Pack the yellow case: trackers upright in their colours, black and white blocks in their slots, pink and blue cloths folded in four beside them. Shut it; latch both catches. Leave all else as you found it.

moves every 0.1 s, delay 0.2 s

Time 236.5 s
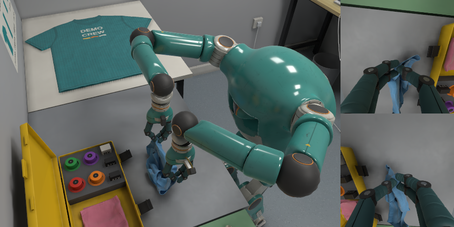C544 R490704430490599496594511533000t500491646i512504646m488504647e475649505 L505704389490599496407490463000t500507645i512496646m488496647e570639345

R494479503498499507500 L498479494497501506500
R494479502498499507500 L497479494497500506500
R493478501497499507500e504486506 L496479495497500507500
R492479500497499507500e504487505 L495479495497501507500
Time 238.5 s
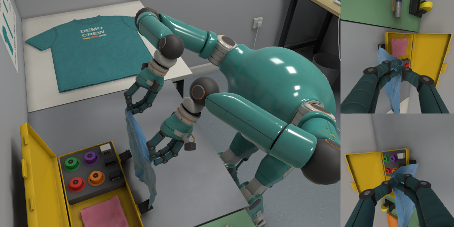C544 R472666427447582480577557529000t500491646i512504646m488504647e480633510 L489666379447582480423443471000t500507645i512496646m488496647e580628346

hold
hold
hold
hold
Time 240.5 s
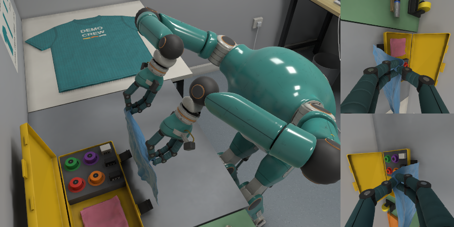C544 R471666427446582480576557529000t500491646i512504646m488504647e480633510 L489666379446582480423443471000t500507645i512496646m488496647e580628346

R502506501500500499500 L502506500500500499500
R503508502 L503508501501500499500
R506510502501500498500 L506510502501500498500e504499499
R508511503501500497500 L508511503501500497500
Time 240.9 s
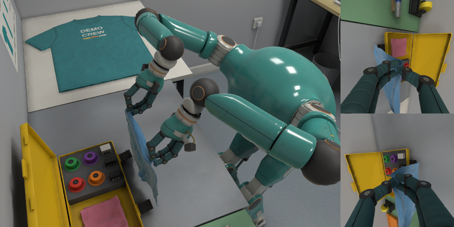C544 R472668428447582480577557529000t500491646i512504646m488504647e480634510 L490668380447582480423443471000t500507645i512496646m488496647e580629345

R511511504501500497500e500500502 L511510505501500497500
R513510505502500496500 L513510505502500496500
R515509505502500495500 L515510506502500495500
R516510506502500495500 L515510506502500495500
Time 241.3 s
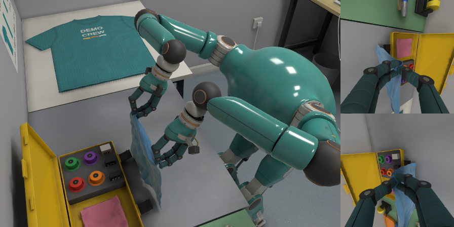C544 R477673430451585482580552530000t500491646i512504646m488504647e479635510 L495673381451585482420448470000t500507645i512496646m488496647e582629345

R516510506502500495500 L515510506502500495500
R516509506502500495500 L516509506502500495500
R516509506502500495500 L516509507502500495500
R516509506502500495500 L516509506502500495500
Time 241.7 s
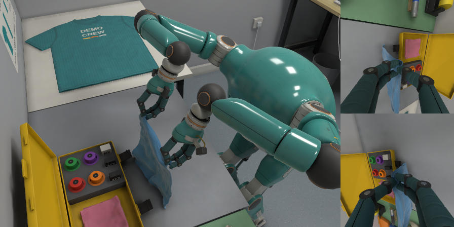C544 R484677432457589484583546532000t500491646i512504646m488504647e479636510 L502677384458589484417455468000t500507645i512496646m488496647e583630344

R516510506502500495500 L516510506502500495500
R515510506502500495500 L515510506502500495500
R515510506502500495500 L515510506502500495500
R515511506502500495500 L515510506502500495500
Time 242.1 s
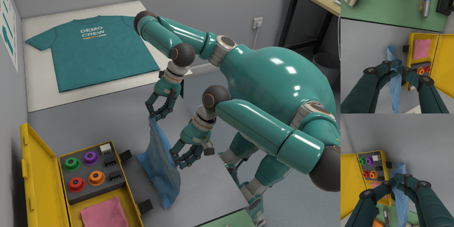C544 R491681435464592487586538533000t500491646i512504646m488504647e479637510 L509682387464592487414462467000t500507645i512496646m488496647e585631343

R515511505502500495500 L515511506502500495500e503499499
R515511505502500495500 L514511506502500495500
R514511505502500495500 L514511506502500495500
R514512506502500494500 L514512505502500494500
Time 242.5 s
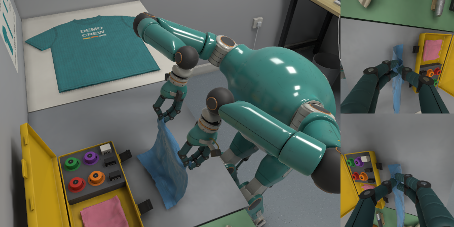C544 R498686437471595489589531534000t500491646i512504646m488504647e478638509 L516686389471595489411469466000t500507645i512496646m488496647e586631342

R514513505502500494500e499503500 L514512505502500494500
R514513505502500494500 L514513505502500495500
R514513505502500495500 L514513505502500495500
R513513505502500495500 L513513505502500494500
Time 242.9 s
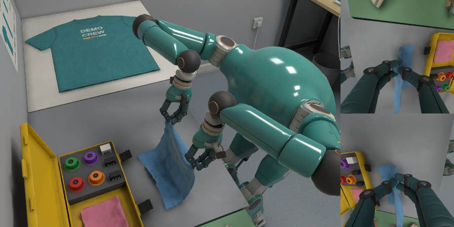C544 R504692440479597492591522535000t500491646i512504646m488504647e477640509 L522692392479597492409477465000t500507645i512496646m488496647e586633341

R512514505502500495500 L512514505502500494500
R512514505502500495500 L512515506502500495500
R512514505502500495500 L512514505502500496500
R513515504502500495500 L512514505502500496500
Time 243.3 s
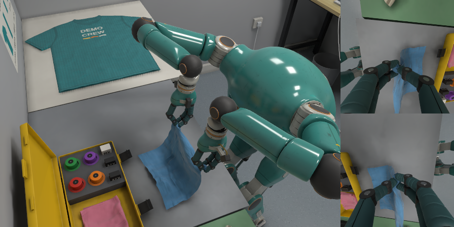C544 R510698442486599495593515535000t500491646i512504646m488504647e476643508 L528698394487599495408486465000t500507645i512496646m488496647e585635341

R512515504501500495500 L512515505502500496500e500502499
R511515504501500496500 L511516504502500496500
R511516505501500496500 L510515504502500496500
R510516504502500496500 L510516504501500496500
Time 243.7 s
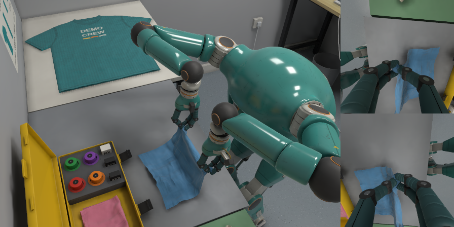C544 R515704444493600497593508535000t500491646i512504646m488504647e475647507 L533705396493600498407492464000t500507645i512496646m488496647e585636340

R510517504502499496500 L510517504501500496500
R510517503501500496500 L510516504502500496500
R509517503501500496500 L510517504502500496500
R508516503501500497500e499508497 L509517503501500496500
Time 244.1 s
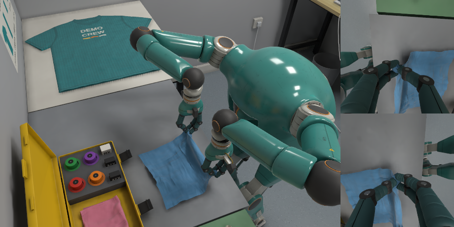C544 R520712446499600500593501535000t500491646i512504646m488504647e474652506 L538712398499600500407499464000t500507645i512496646m488496647e583639339

R508515504501500497500e500506497 L507515503501500497500
R507513503501500497500 L506512503501500498500
R504509502501500498500 L505509502501500498500
R502506501501500499500 L503506501
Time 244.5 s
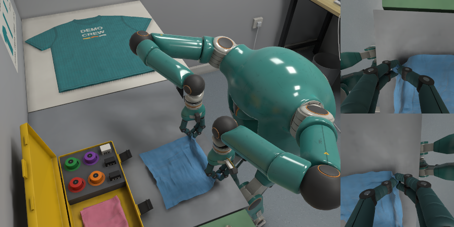C544 R524718447504600501593496536000t500491646i512504646m488504647e473655505 L542719399503600501407504464000t500507645i512496646m488496647e582642339

hold
R501501500
L500500500
hold
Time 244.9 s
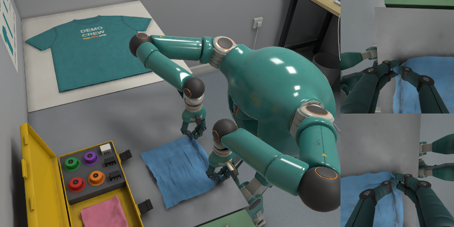C544 R524720448504600502593495535000t500491646i512504646m488504647e473656504 L542720400505600502407505464000t500507645i512496646m488496647e581643339

Rm500485492 Lt500482490i500513493m500515492
Rt500512493i500494496m500493495 Lt500490494i500506496m500507495
Rt500496498i500509500m500508499 Lt500506499i500491500m500492499
Rt500485500i500518501m500518500 Lt500517501i500482501m500482500
Rt500483501i500519501m500520501 Lt500519501i500481500m500481500
Rm500514501 Lt500513501i500487500
Rt500495500i500506500m500506500 Li500494500m500494500
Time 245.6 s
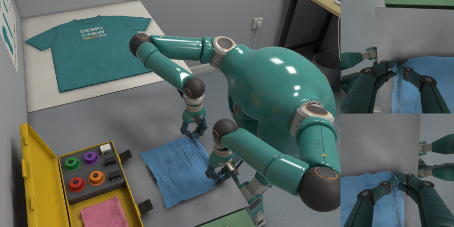C544 R524720448505600502593495536014t500483645i512515646m488515646e473656504 L542720400504600502407505464014t500516645i512485647m488486646e581643339

Rt500499500 Lt500501500
hold
hold
R500498500 L500498500
R499495500 L500496500
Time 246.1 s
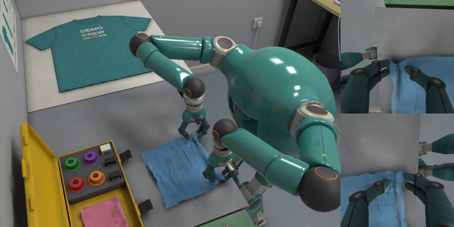C544 R524720448504600502593495536032t500475645i512524647m488524646e473656504 L542720400504600502407505464031t500525645i512477646m488477646e581643339

R499492499 L499492499
R498490499 L498489499
R497487499499500501500 L497487499
R496485499 L496486498500500501500e504491503
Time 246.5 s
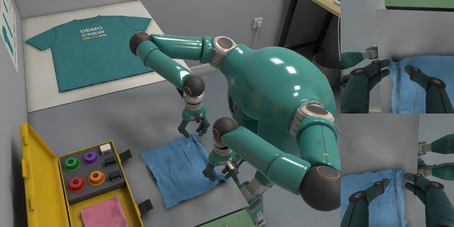C544 R524717447504600502593495536032t500475645i512524647m488524646e474654505 L542717399504600502407505464031t500525645i512477646m488477646e582642339

R493486497500500501500 L493486497499500502500
R489488496500500502500 L490488496
R485491495 L486491494499500501500
R483494494499500502500 L483494493499500502500
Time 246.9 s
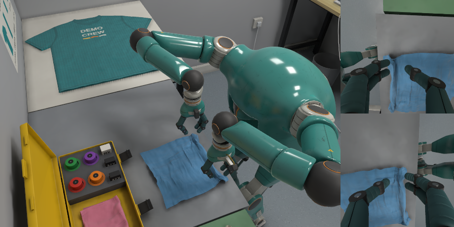C544 R521711446502600501593497536032t500475645i512524647m488524646e474651506 L539711398503600501407503464031t500525645i512477646m488477646e583639340

R482497494 L482497493
R482499494 L483500493500500501500
R482503494500500501500 L483502493
R483505494 L483504493
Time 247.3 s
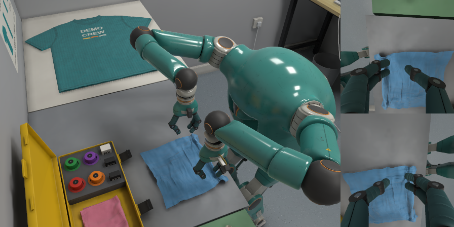C544 R513709444501600500593499536032t500475645i512524647m488524646e474651508 L531709395501600500407501464031t500525645i512477646m488477646e581639340

R486505495 L485506493
R488505496 L488505495
R491504497 L492503497
R494502497 L495502498
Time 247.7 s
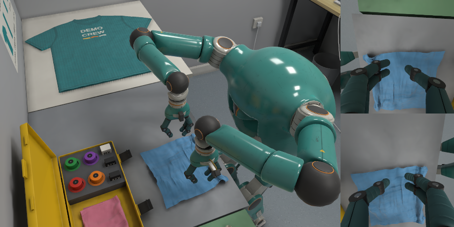C544 R507711441500600501593500536032t500475645i512524647m488524646e473653509 L525711392501600500407501464031t500525645i512477646m488477646e578641341

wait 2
L500500500
hold
R500501500 L500501500
R500502500 L500502500
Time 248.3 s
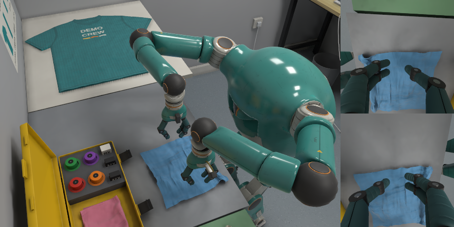C544 R505712441500600500593500536032t500475645i512524647m488524646e473654509 L523712392500600500407500464031t500525645i512477646m488477646e577641341

R499504499500499500500 L500504500
R498507497500498500500 L500507499500499500500
R498509496500498500500e500502497 L500509499500498500500e499501500
R498512496500498500500e500503497 L500512499500497500500e499500500
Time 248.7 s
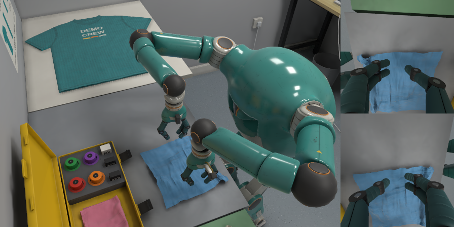C544 R505714440500600500593500537032t500475645i512524647m488524646e473655509 L523714392500600500407500464031t500525645i512477646m488477646e577642341

R497513495500497500500 L499513499e498504499
R497513495500497500500 L500513499500498500500e498505499
R497511496 L500512499
R498510498499499500500 L500509500500498500500
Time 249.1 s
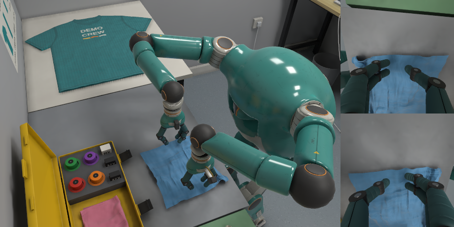C544 R504719438500600501591499541032t500475645i512524647m488524646e473657507 L523719391500600500408501460031t500525645i512477646m488477646e576643341

R499508499500499500500 L500507500
R499505499500499501500 L500505500
R499504499 L500504500
R500504500 L500503500
